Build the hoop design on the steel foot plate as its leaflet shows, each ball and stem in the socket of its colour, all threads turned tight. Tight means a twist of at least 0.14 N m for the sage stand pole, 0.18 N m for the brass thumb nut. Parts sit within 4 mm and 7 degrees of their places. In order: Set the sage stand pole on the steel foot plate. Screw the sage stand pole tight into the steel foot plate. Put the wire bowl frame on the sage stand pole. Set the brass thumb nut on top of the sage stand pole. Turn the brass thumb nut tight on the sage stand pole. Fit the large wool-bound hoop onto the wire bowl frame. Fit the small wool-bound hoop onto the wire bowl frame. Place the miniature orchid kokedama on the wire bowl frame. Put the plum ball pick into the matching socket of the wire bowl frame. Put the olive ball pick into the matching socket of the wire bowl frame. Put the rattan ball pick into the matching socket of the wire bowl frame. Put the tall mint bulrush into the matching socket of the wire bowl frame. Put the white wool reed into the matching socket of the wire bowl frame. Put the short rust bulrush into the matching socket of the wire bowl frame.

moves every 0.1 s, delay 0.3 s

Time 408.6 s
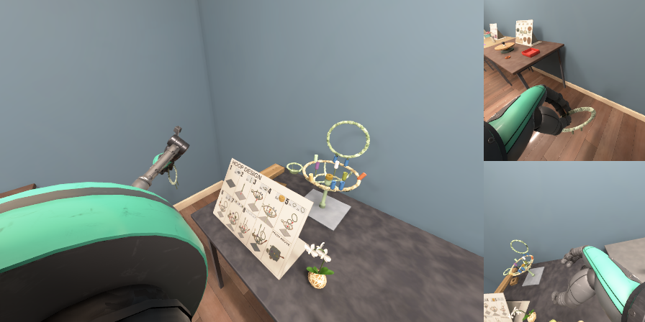C530 R624543246460554574588500547060t515509624i524585625m507585625r490540566l479539560e588571140 L412606424494587549599502510001t515460624i524444624m507444625r490457556l478458551e425576319 E548528

Lt502476489m499512493
hold
hold
hold
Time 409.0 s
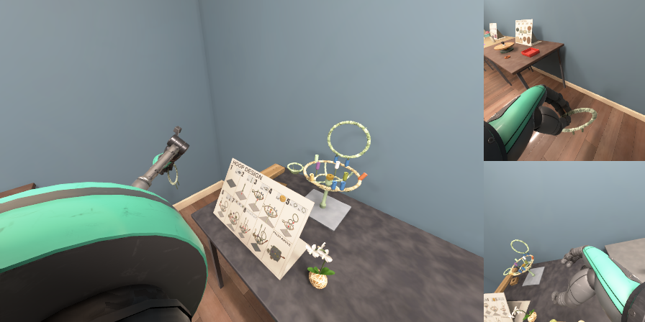C530 R624543246461554574588500547060t515509624i524585625m507585625r490540566l479539560e589571140 L412606424494587549599501510001t514460623i524444624m506443625r490457556l478458551e426576319 E548528

hold
L507495498500502500500
L515489496500505500500
L523484494500507500500
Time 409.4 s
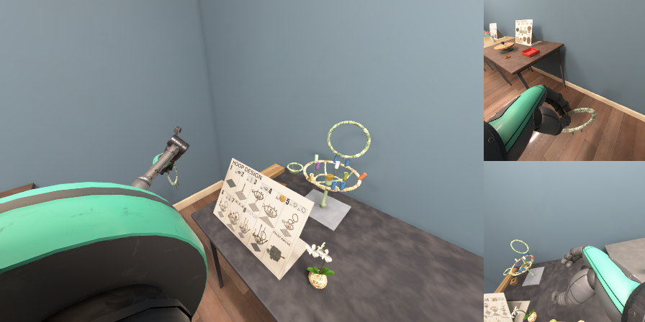C530 R624543246461554574588500547060t515509624i524585625m507585625r490540566l479539560e589571140 L412606424494587549599501510001t514460623i524444624m505443624r490457556l478458551e426576319 E548528

L529481493500509500500
L536477492500511500500
L541473491501513500500
L544471490501514500500e497497500
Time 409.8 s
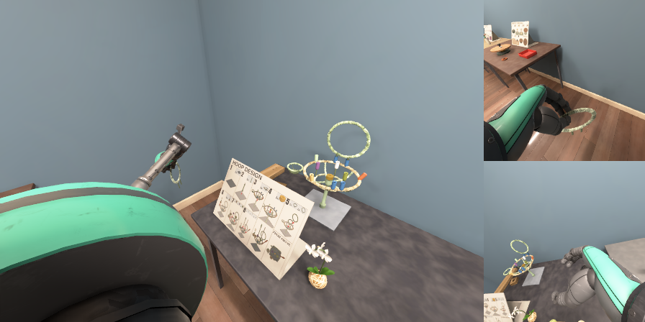C530 R624543246461554574588500547060t515509624i524585625m507585625r490540566l479539560e589571140 L418602423497587549600502504001t514460623i524444624m505443624r490457556l478458551e425577318 E548528

L545471489500514500500t503477490m500513494e498494503
L545471490500514500500e500492506
L545470490500514500500
L545470490500514500500
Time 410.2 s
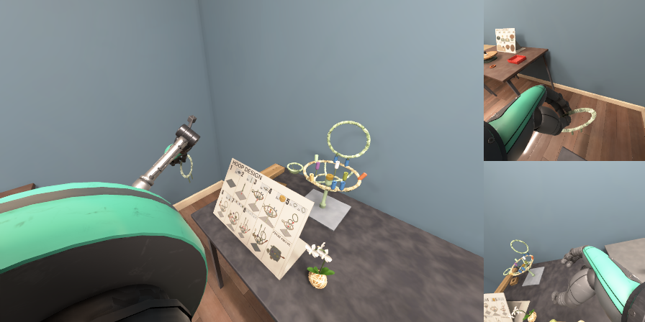C530 R624543246461554574588500547060t515509624i524585625m507585625r490540566l479539560e589571140 L435592419505587550599502486001t514460623i524444624m505443624r490457556l478458551e424577317 E548528

L546470490500515500500
L546471490500515500500
L546471490500515500500e504479514
L547473490500515500500e503475514
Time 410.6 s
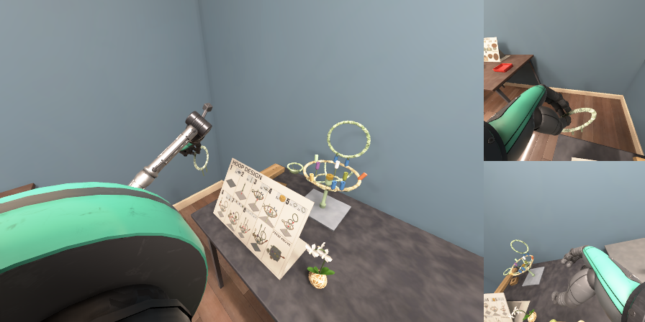C530 R624543246461554574588500547060t515509624i524585625m507585625r490540566l479539560e589571140 L455579414514587548594503467001t515460624i524444624m505444625r490457556l478458551e424574320 E548528

L549475490500515500500
L551478490500516499500
L551480489500516499500
L552484489500516500500
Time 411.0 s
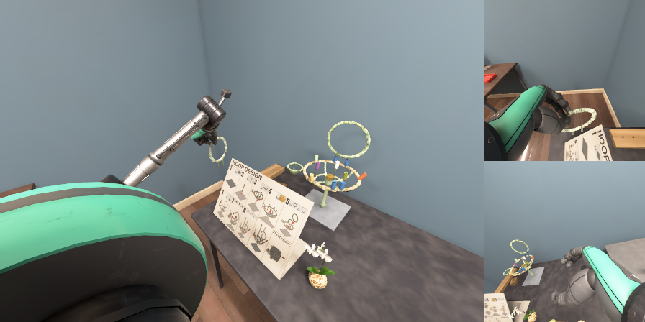C530 R624543246461554574588500547060t515509624i524585625m507585625r490540566l479539560e589571140 L475568409523587544585504447002t515460624i524444624m505444625r490457556l478458551e426566325 E548528

L552488489500517500500
L554492489500517499500
L555494489501517499500
L555496488501517500500t504476490i496514494
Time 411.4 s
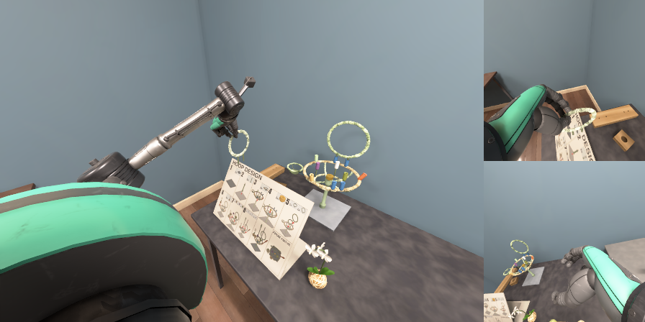C530 R624543246461554574588500547060t515509624i524585625m507585625r490540566l479539560e589571140 L496560404531587538571505430002t515460624i524444624m505444625r490457556l478458551e430555332 E548528

L554498488501517500500
L553499488501517499500
L553499488501517499500
L553500488500516500500t503476489i500514494m500510495
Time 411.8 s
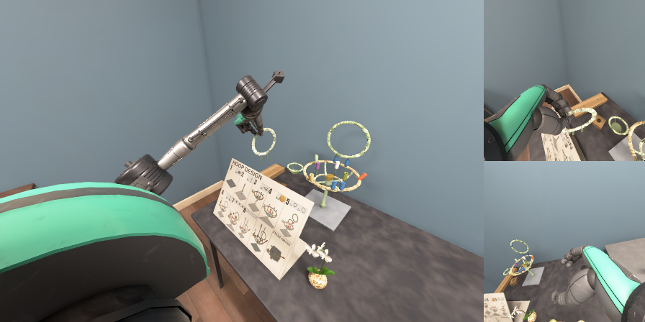C530 R624543246461554574588500547060t515509624i524585625m507585625r490540566l479539560e589571140 L519558399539587529552505415002t515460624i523444624m505444625r490457556l478458551e445561337 E548528

L554500488500516500500
L554499488501517500500
L553499488501516499500
L551499489501516499500t502476489i497515493m500511494
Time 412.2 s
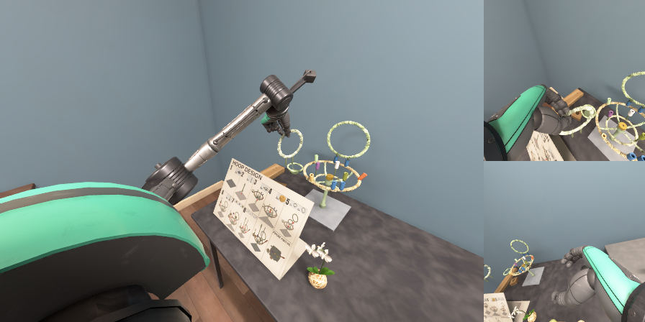C530 R624543246461554574588500547060t515509624i524585625m507585625r490540566l479539560e589571140 L542558394545587519530506405001t515460624i521443625m505445624r490457556l478458551e460565339 E548528

L549500489500515500500
L543503490500513500500e526495498
L537507492501511499500
L528512495501509499500
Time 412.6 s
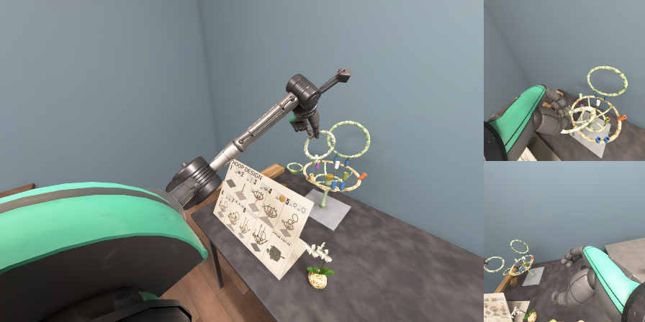C530 R624543246461554574588500547060t515509624i524585625m507585625r490540566l479539560e589571140 L565558389548587509506506400001t515460624i523444625m506444625r490457556l478458551e475565339 E548528

L519516496500506499500
L510517498
L504514499500501500500
L500508500
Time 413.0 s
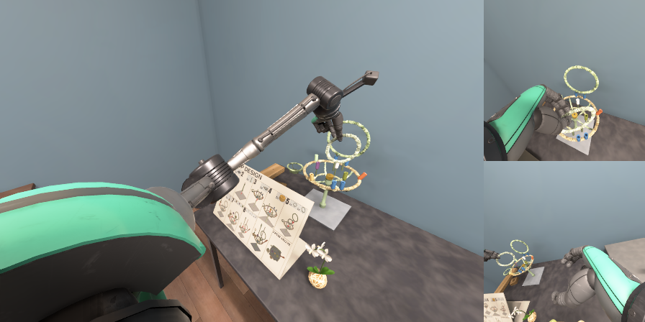C530 R624543246461554574588500547060t515509624i524585625m507585625r490540566l479539560e589571140 L582560385548588501489507401001t515460624i523444624m507444625r490457556l478458551e485563337 E548528

L499503500
hold
hold
L500499500
